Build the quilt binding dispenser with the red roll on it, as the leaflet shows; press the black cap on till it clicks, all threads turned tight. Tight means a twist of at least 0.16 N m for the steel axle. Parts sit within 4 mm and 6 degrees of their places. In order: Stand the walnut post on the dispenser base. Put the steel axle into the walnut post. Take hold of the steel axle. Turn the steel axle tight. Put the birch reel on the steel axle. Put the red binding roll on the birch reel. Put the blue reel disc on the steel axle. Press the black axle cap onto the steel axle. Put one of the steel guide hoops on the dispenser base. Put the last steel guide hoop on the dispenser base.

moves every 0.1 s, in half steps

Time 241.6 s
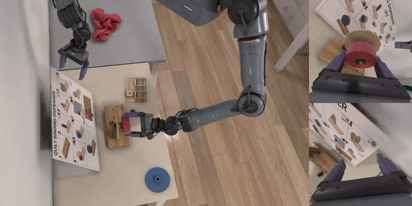C560 R432770438472591469413489547094e413670515 L493800391406531514487429570083e612723384

L467498495
L477500496
L489500498
L497500500
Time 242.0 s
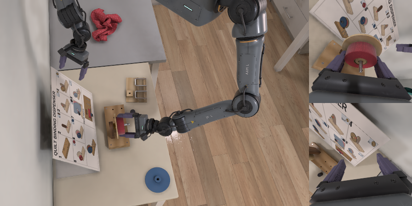C560 R432770438472591469413489547094e413670515 L488800390406531514487429569083e608724384

hold
hold
L499500499500500500511
hold
hold
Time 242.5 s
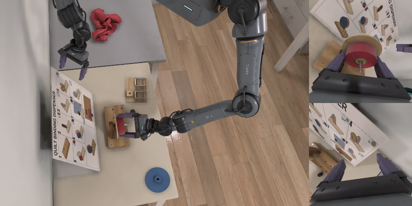C560 R432770438472591469413489547094e413670515 L488800390406532514486429569083e608724383

hold
hold
L501500501
hold
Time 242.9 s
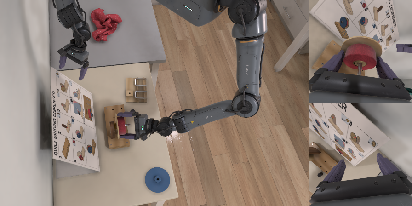C560 R432770438472591469413489547094e413670515 L488799390406531514487429570094e608724384

hold
hold
L521496497497498495500
L542490492497494489500
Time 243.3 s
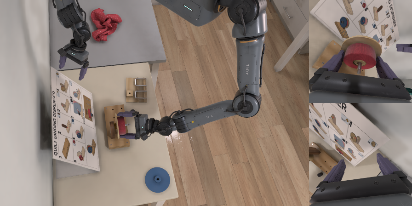C560 R431770438472591469413489547094e413670515 L489799390406533513485430570094e610723383

L557480476493490481500
L559470461492488474460e557444463
L556466443490486469460
L556470435491484468460
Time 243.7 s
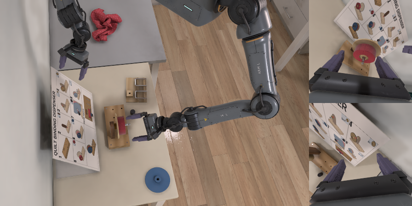C560 R432770438472591469413489547094e413670515 L502794382414550502466439572094e622712376

L553478429490484469500
L554490425488484468460
L554502422490484467500
L554512422491484468500
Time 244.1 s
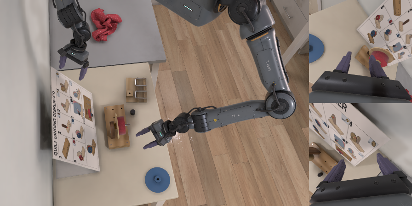C560 R432770438472591469413489547094e413670515 L514791365429569487444456570054e628702371

L553526424491484468500
L553536426490484467500
L550544432488484468500
L549550436490484469500
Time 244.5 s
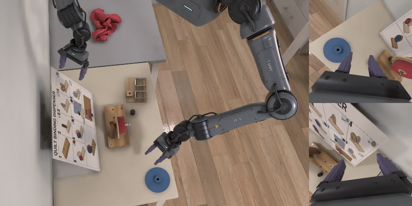C560 R432770438472591469413489547094e413670515 L526798349450583474427477565048e627700369

L545556444491484468500
L538554451491486471500
L526546465493490478500
L517536478495492485500
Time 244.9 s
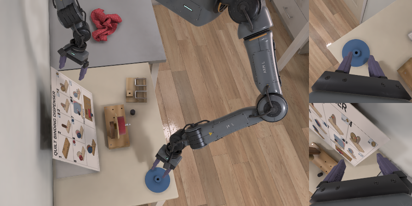C560 R432770438472591469413489547094e413670515 L534810338471589465418496558048e620705369

L508518488
hold
hold
hold
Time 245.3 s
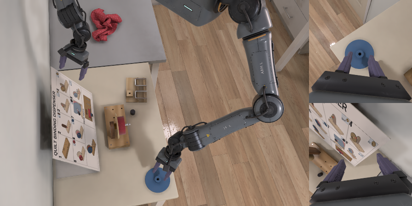C560 R432770438472591469413489547094e413670515 L536812337475590463417500556048e618706369

L496516496500498497500
L492532490
L489538488
L494536486
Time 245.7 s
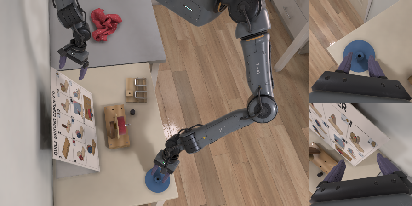C560 R432770438472591469413489547094e413670515 L534818335476590463417501555048e613709370

L494530489
L494522492
hold
L500502497
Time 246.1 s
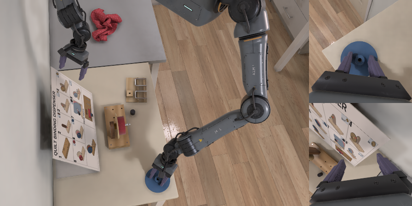C560 R432770438472591469413489547094e413670515 L533823333476590463417501556048e610712371

hold
L500500500500500500460
L500500500500500500460
L500500500500500500460
hold
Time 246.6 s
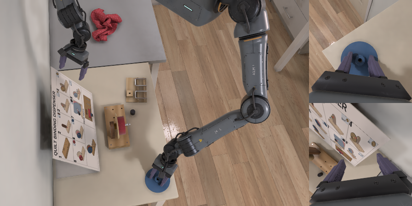C560 R432770438472591469413489547094e413670515 L533823333476590463417501556048e609712371

hold
L500500500500500500460
hold
hold
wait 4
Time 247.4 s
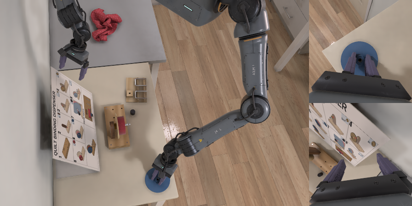C560 R432770438472591469413489547094e413670515 L533823333476590463417501556028e609712371

L497486506502494504500
L496474510502488510500
L495472514505482515500
L490476520507478519500
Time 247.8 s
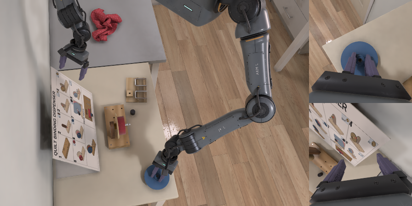C560 R432770438472591469413489547094e413670515 L532817336472589463412492546028e613711371

L487478523507474522500
L487482529507474525500
L489482530508474526500
L487482529511474526500
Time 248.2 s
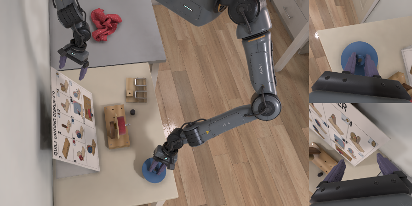C560 R432770438472591469413489547094e413670515 L529813342463585462408472527028e619711374

L485484529511474526500
L486488530510474525500e516504512
L488488532513476525500
L488486532513476525500
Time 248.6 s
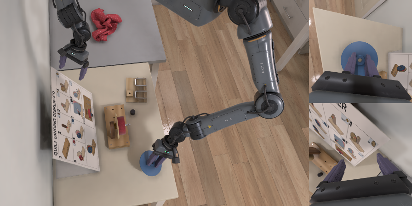C560 R432770438472591469413489547094e413670515 L526810349455580461412453506028e623712377

L488488532513476525500
L485490535514476526500
L485490532515478525500
L485490532515478525500
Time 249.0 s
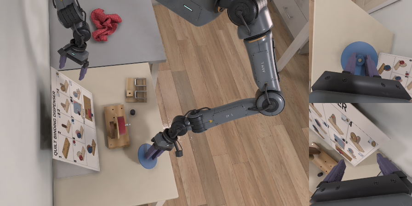C560 R432770438472591469413489547094e413670515 L523808356447575461423438484028e626715381

L486492533517478526500
L488492535517478526500
L486490533517480526500
L485490532518480525500
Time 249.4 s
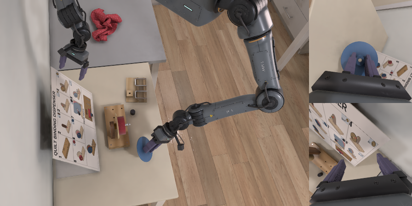C560 R432770438472591469413489547094e413670515 L520806363439569462441428464028e628718386

L485492532520480526500
L486492533520480526500
L486492533521482524500
L485492535521482524500
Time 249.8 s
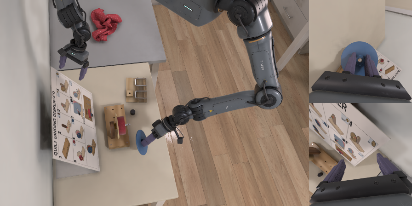C560 R432770438472591469413489547094e413670515 L517804371432563462462426445028e630721392

L485494532521482524500
L485494535521484524500
L486492533523484526500
L486492533523484526500
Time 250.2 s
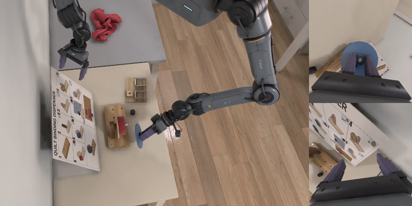C560 R432770438472591469413489547094e413670515 L513802378425555463484431429028e630724398

L486494533524486524500
L485494532524486524500
L485494532524486524500
L483494533525486523500
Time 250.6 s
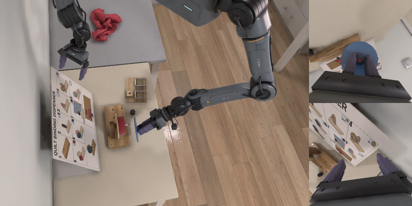C560 R432770438472591469413489547094e413670515 L510801385420548464504445417028e630728405

L483494531525488523500
L484496526522490520500
L485496519518494516500e492508512
L487496515513496512500e492506506
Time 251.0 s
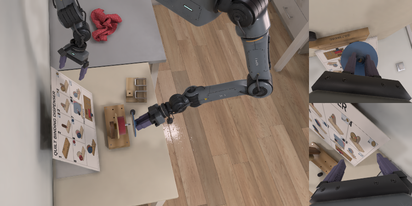C560 R432770438472591469413489547094e413670515 L506800390416542466517460410028e629730409

hold
hold
L500502500500500500500
hold
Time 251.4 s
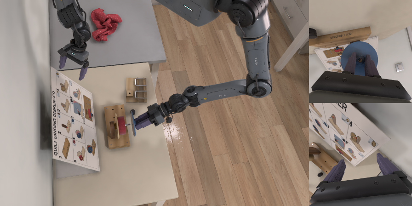C560 R432770438472591469413489547094e413670515 L506800391415541466518462409028e628731410

hold
L491498498
L486498495
L483498495
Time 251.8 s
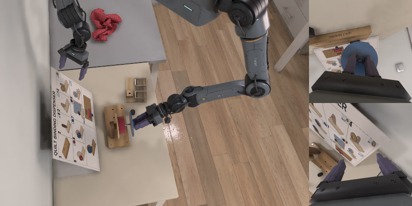C560 R432770438472591469413489547094e413670515 L504800390415541466518462409028e627731410

L484498497
L484498497
L484500497
L481500497
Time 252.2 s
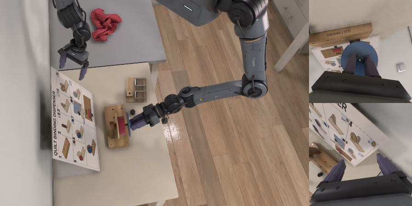C560 R432770438472591469413489547094e413670515 L500800390415541466518462409028e624732410

L477500496
L477500496
L483500495
L491500498
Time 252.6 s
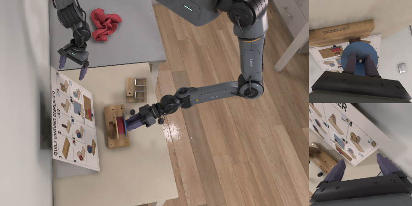C560 R432770438472591469413489547094e413670515 L496800389415541466518462409028e621734410

hold
hold
L496500499500498500518
hold
hold
